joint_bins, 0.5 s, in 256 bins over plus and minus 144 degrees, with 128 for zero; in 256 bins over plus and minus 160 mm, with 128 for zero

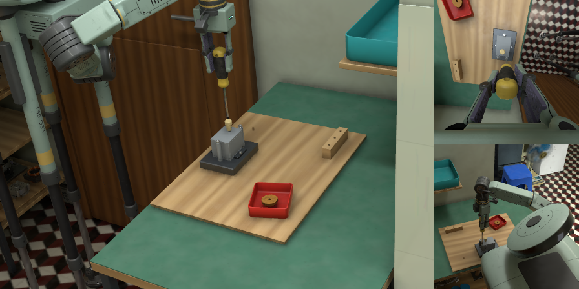R joints 59 118 -64 109 -54 102 143, 610 36 265, 0 0 -100, -99 -11 0, 31. Torso joints 611. Base. Camera 1503 -1283 1008, -49 70 -52, 85 52 -11

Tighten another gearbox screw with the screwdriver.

124 121 132 128 124 135 83 0 128 128 128 128
